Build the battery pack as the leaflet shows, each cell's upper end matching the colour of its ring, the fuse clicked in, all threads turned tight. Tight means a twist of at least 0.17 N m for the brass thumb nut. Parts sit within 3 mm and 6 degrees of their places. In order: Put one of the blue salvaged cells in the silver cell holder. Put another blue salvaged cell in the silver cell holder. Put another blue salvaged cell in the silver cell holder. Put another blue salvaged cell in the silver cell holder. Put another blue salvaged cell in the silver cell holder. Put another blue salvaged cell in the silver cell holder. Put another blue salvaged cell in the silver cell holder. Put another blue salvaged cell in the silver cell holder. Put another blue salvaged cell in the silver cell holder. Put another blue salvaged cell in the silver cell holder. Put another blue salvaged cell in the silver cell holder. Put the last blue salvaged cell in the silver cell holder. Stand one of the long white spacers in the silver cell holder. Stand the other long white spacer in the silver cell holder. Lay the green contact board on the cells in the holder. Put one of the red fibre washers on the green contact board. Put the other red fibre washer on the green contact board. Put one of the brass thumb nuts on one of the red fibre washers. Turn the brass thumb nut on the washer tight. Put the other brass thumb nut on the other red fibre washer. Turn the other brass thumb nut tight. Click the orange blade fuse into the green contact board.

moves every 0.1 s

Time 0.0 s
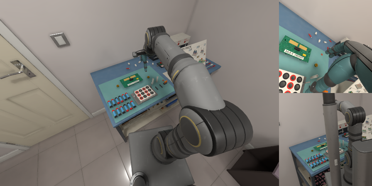C553 R503583364500600500482500598080t513490603i518589604m503590605e530545263

R500500501
B499498505
B497494517
B495489534
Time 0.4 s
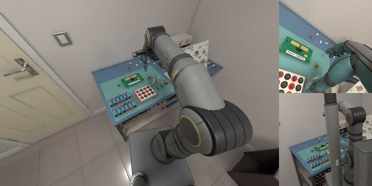C553 R503583364500600500482500598080t513490603i518589604m503590605e530545263

B492484549
B491481561
B490479567
B490478568
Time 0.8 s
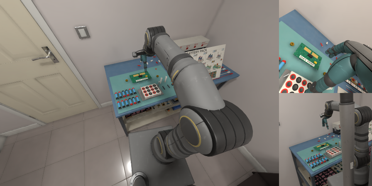C553 R503583364500600500482500598080t513490603i518589604m503590605e529545264

B490479564
B491482555
B493486542
R500500501 B496492527
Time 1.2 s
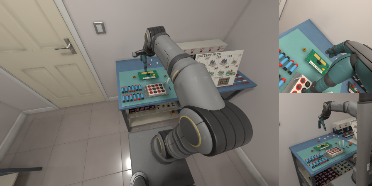C553 R503583364500600500482500598080t513490603i518589604m503590605e529545264

hold
hold
hold
hold
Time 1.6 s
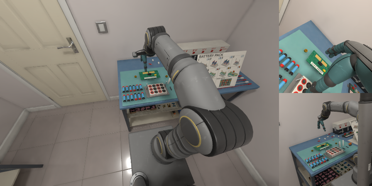C553 R503583364500600500482500598080t513490603i518589604m503590605e530545263

hold
Rm500498500
Ri498500500m500483498
Ri496500500m500460486
Ri496500500m501453466
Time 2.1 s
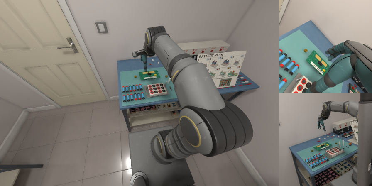C553 R503583364500600500482500598077t513490603i516589604m503570602e530545263

Ri497500500m502466461
hold
Rm501497488
Rm500500496
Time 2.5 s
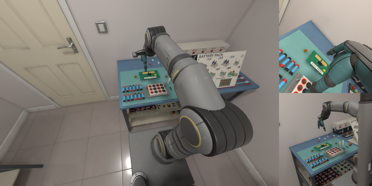C553 R503583364500600500482500598060t513490603i513589604m505536564e530545263

hold
R501500502m500500499
R501501505501502500500
R503502511503505500500
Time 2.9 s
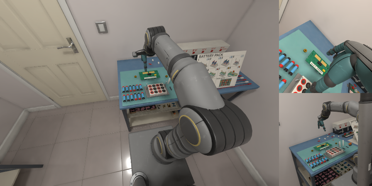C553 R503583364500600500483500599061t513489603i513589604m505537563e530545263

R504504518505508500500
R504505525508510500500
R503506532510511500500
R500506537513512502500
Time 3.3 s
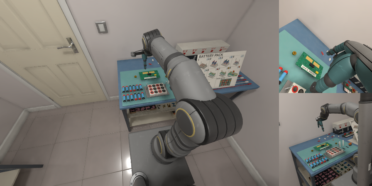C553 R504585375501599511497489599060t513489603i513589604m505537562e529545267

R496506541516511504500
R490506544518509506500
R482507545519505509500
R471509543519500513500
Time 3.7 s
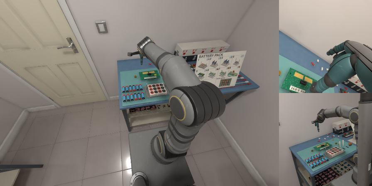C553 R500587392495594533509468594061t513489603i513589604m505537562e527545276

R459513538517495516500
R447519529513489519500
R436527519507482522500e490510531
R425534507501474524500e490513534
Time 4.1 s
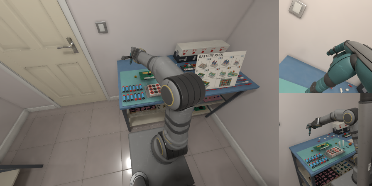C553 R478595402466584542504456590061t513489603i513589604m505537562e524548287

R417536494495465523500e489517538
R418533484493456517500e487522539
R428527476495451508500e485526539
R445524471498449501500e485529537
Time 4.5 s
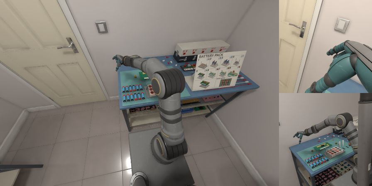C553 R448606395437577508463460584061t513489603i513589604m505537562e519556301

R462526465499449495500e485530535
R479533461497451491500e485532532
R494539457494453488500
R508542457492457485500
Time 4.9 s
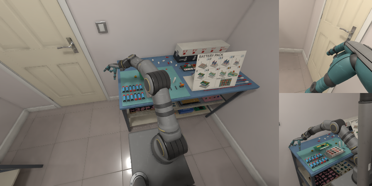C553 R441619379454583468416471547061t513489603i513589604m505537562e514567313

R519541459490460483500
R527537463489465482500
R531532468488469481500
R532526473489474482500
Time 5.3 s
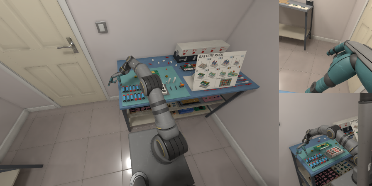C553 R452633364493583444400497508061t513489603i513589604m505537562e510578319

R531520478490478483500
R528514483491482485500
R523509488493486488500
R516506492495491491500
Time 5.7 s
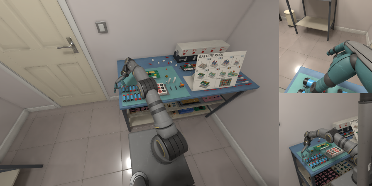C553 R462638358520575437402515486061t513489603i513589604m505537562e507586322

R510503495497495495500
hold
hold
hold
R501508500t500503501i500497501
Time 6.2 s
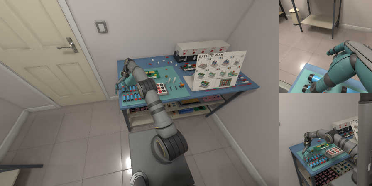C553 R464639357524573436403517483061t513489603i513589604m505537562e506587322

R501516501t500509501i500492501
R501522501t500511501i500489501
R500523501t500512500i500487500
R500524500t500511500i500488500
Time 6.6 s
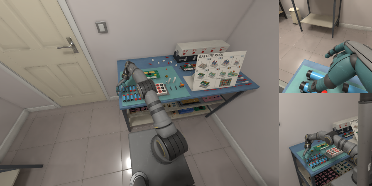C553 R464646358524573436403517483043t513501605i513577605m505537562e505591323

R501521500t500512500i500487500
R501514500t500514500i500487500
Rt500512500i500488500
Rt500510500i500495500
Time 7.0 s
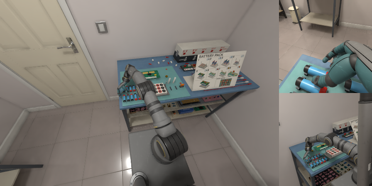C553 R464652358524573436403517483021t513515605i513561605m505537562e505593324

Rt500503500i500496500
Rt501510498i501487497m500500499
Rt500501500i500498500m500499500
Rt501510498i501492498m500500499
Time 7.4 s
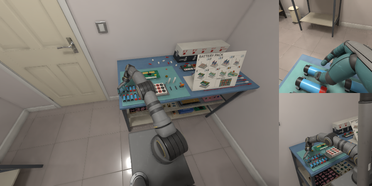C553 R464652358524573436403517483008t513523604i514552604m505536562e505593324

R501499500t499498500i499505501m500500501
hold
Rt499496501
hold
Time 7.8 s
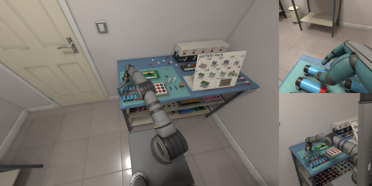C553 R464652358524573436403517483010t513523604i513556605m505536563e505593324

hold
hold
R501505502499500500500
R501511503
R501514503
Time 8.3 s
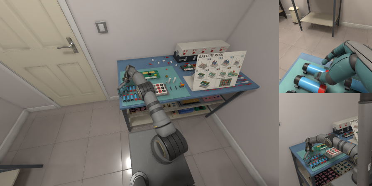C553 R464655358524573436403517483012t513522604i513557605m505536563e505596325

R501512501t500503500i500498500
R501507500t500506500i500496500
R501503500501500500500
R501500500t500500499i500496500
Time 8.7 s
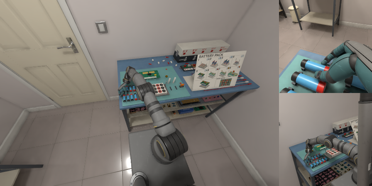C553 R464657358524573436403517483008t513524605i513553605m505536563e505598325

Rt500499499i500496500
Ri500496500
Rt500504499i500498499m500500499
Rt501509498i501496498m500500498
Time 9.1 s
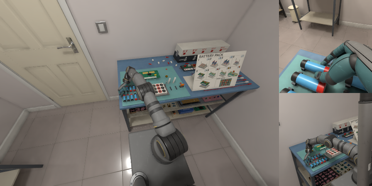C553 R464657358524573436403517483007t513524604i513551605m505536562e505597325

R501496500t500507499i500498499m500500497
R500490500501500500500i500497499
R505482500506499501500m500500497
R516475500513498504500i501495499e511449486
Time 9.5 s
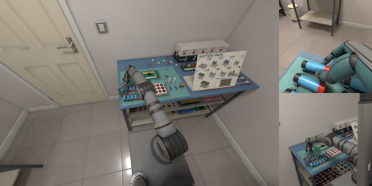C553 R465653358524576440403517483006t513526604i513552605m505537559e505594324

R528473501521498506500m500500497
R537476501526497507500t501505499i501494498
R541480501529497508500t501507499i501493498m500500497
R543483500529497508500t501508498i501492497
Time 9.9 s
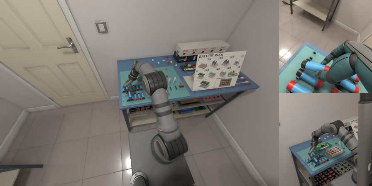C553 R478645360517594470402513485006t513525604i513552605m505537556e512569314

R543485500529497508500t501509498m500500498
R541486499529497507500t501510497i501491497m500500498
R540486499529497507500
R540486500529497507500t501511497m500501498
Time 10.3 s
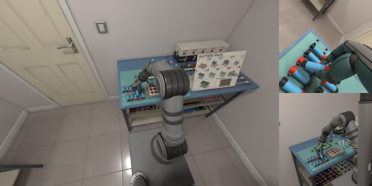C553 R493640361507599508401508486005t513526604i513552605m506537554e522554299

R540487500529497508500t501510497
R541488501529497508500
R541488501529497508500
R542488502529497507500
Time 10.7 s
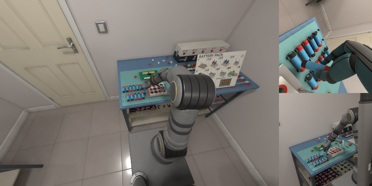C553 R508635363496590544401503485006t513526604i513552605m506538553e529547286

R543488502529497507500
R543490502528497507500
R534498502523497506500
R520512502514499503500
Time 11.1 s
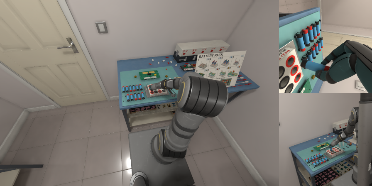C553 R521632364488571569401500483006t513526604i513552605m506538553e533546281

R507518501506499501500
R501513500502500500500
hold
hold
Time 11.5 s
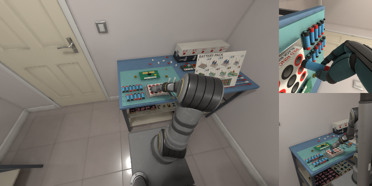C553 R523637364487567573402500483006t513526604i513552605m506538553e534548285

hold
R500500501
hold
R500501501498500500500
R499501500496500500500
R499504500496500500500
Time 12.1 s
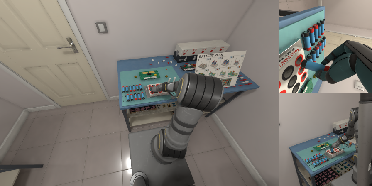C553 R523637364487569572402500483006t513526604i513552605m506538553e534548286

R499508500497500500500
R500513501
R500515501
R500515500
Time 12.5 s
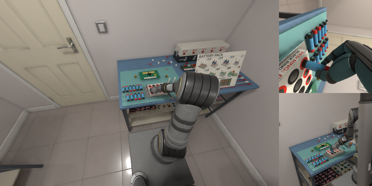C553 R523640364487571570402499482006t513526604i513552605m506538553e534549289

R500515500
R501512500
R501507500
hold
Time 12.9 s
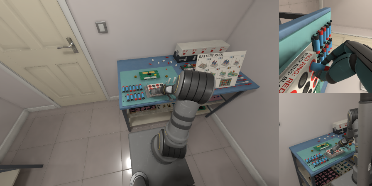C553 R523646364487570570402499482006t513526604i513552605m506538553e535550292

hold
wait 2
R500500501
R499501501
hold
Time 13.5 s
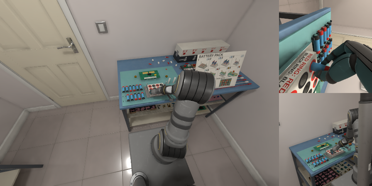C553 R523646364487571570402500483006t513526604i513552605m506538553e535550292

hold
hold
Rt501505499i501495499
R500501501499500500500t501500500i500499500
Rt500499500i500501500
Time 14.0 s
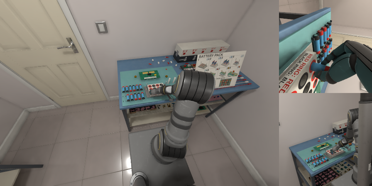C553 R522646364487571569402499483007t512525604i513552605m506538553e535550293

R500498501500500500500t500498500i500502500
R500487501500500500500t500498500i500502500
R499475501497500499500
R493467501488500497500i500501500m500500501
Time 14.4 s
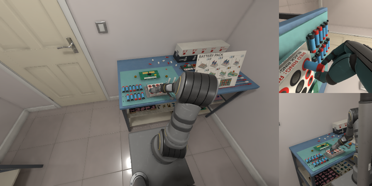C553 R522640364488573567402500483010t512523604i513554605m506538553e534549289

R486468501479501495500i500501500m500499504
R475482501473503493500t500499500i500502500m500499506
R467498501471503491500m500498504
R462508501470503491500m500498503
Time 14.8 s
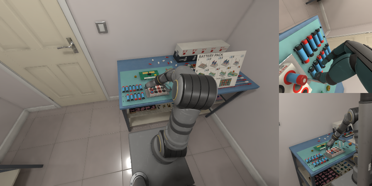C553 R512635364497592539401504484011t512522604i513556605m506536558e531548286

R462511501470503491500m500499503
R462512500470504492500m500500502
R463513500470503492500m500500502
R463513500470503492500m500501501
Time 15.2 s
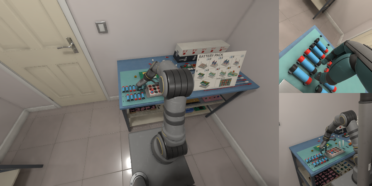C553 R499640362509600501401509485011t512522604i513557605m506535561e524553298

R463513501470503492500m500501501
R463513501471503492500m500501501
R462514501471503492500
R461515500471503492500m500501501
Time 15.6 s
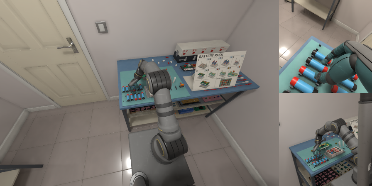C553 R487644361518593468402514485011t512522604i513557605m506536561e515567313

R461517500471503492500
R466518499476503494500
R474518499482502495500
R486512499490501498500
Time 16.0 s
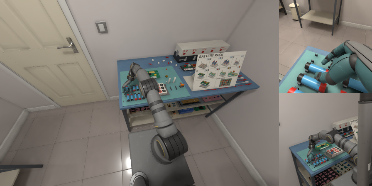C553 R474651360524576439403517483012t512522604i513557605m506537562e509588324

hold
R500500500499501500500
hold
hold
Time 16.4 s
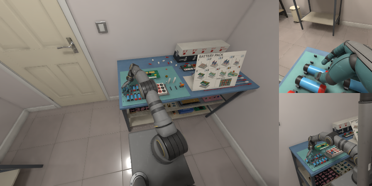C553 R472652360525573436403518483012t512522604i513557605m506537562e508592325

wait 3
R501499500
hold
hold
R500505500
R500511500499500500500
R500514500
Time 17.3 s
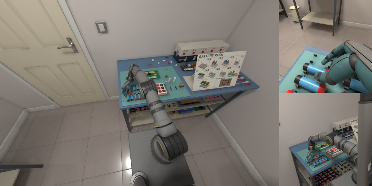C553 R472654360525573436403518483012t512522604i513557605m506537562e508594325

R500513500t501503500i500498500
R500507500501500501500t501505500i500496500
R501503500i500496500
Rt500499500i500496500
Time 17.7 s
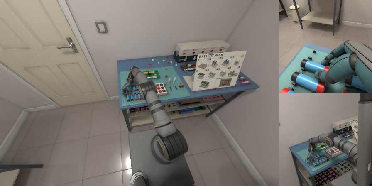C553 R472657360524573436403517483008t513524605i513554605m506537562e508595326

Ri500495500
Rt500502500i500499500
Rt501508499i501497499
Rt501511498i501495498m500500497
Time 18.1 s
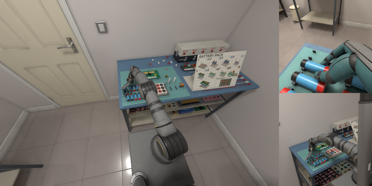C553 R472657360524573436403517483007t513524605i513552605m506537562e508595326

R500496500i501494498
R500489499501500500500i501492498
R503478500506499501500m500500497
R510465502513499503500e509453485
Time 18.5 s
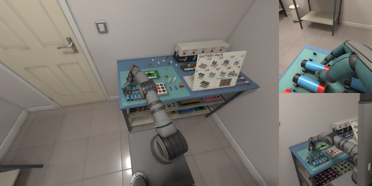C553 R472654360524575438403517483006t513526605i513552605m506537559e508591324

R520456505521498506500m500500497
R529453507526498507500
R536457509529497508500t500510497i501491497m500500498
R541464511529497508500t501511497i502490497m500500498
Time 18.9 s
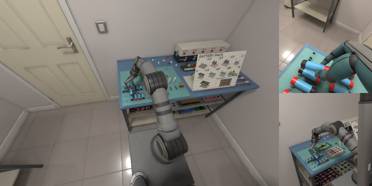C553 R481638363518592465402514485006t513526605i513552605m506537556e514568314

R544472513529497508500t501512496i502489496m500500498
R546480514529497508500m500500498
R548487514530497507500m500501498
R549493514530497507500t501511497
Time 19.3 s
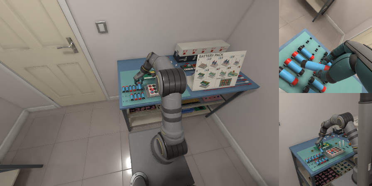C553 R496631369510600498401509486005t513526604i514552605m506537554e523555301

R549497514530497507500
R550501515530497508500
R551503516530497508500
R553503517530497508500
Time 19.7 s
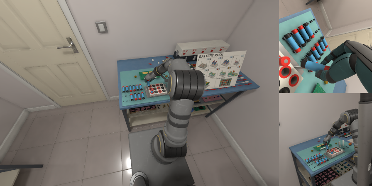C553 R516630376498591541401504485006t513526604i514552605m506538553e531551294

R553504517529497507500
R553505518528498507500
R542511514522498505500
R524520508514499503500
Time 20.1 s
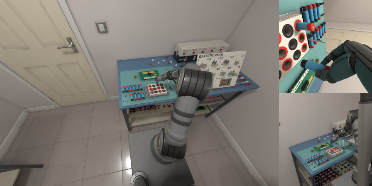C553 R535631383489571569401500483006t513526605i514552605m506538553e538553298

R507521503
R500513500
R499504500
hold
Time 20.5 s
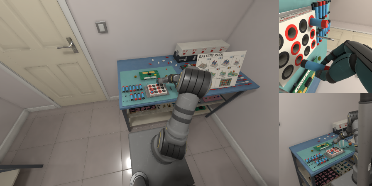C553 R537637384488567573401500483006t513526605i514552605m506538553e540556301

hold
hold
Rt502511497
hold
R499500501
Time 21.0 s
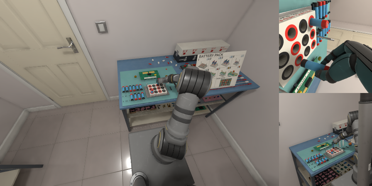C553 R537637384488567573401500483006t513526605i514552605m506538553e540556301

hold
hold
hold
R500501499
R499503499499500501500
